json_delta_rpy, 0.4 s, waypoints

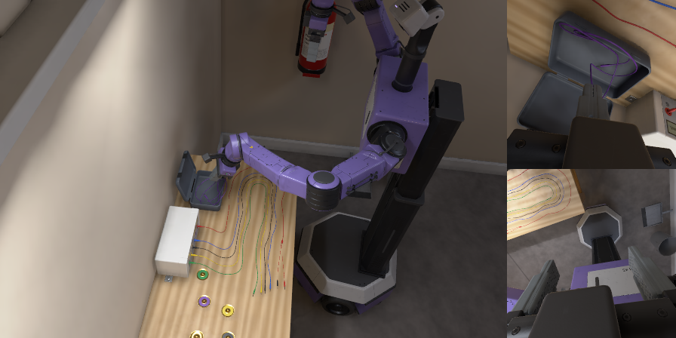R 355 43 523, 0 0 -100, 0 -100 0, 94. L 607 309 108, 43 0 -90, -36 92 -17, 0. Base. Camera 290 1276 1333, 12 -64 -76, -97 -24 5

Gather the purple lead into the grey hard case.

{"right": {"position": {"x": 0.8, "y": -0.7, "z": -0.1}, "rotation": {"roll": 0.0, "pitch": 0.1, "yaw": 0.0}}, "left": {"position": {"x": 8.3, "y": -48.5, "z": -79.3}, "rotation": {"roll": 11.5, "pitch": 8.0, "yaw": -30.6}}, "base": {"forward": 0.1, "left": 0.0, "turn_left": 0.0}}
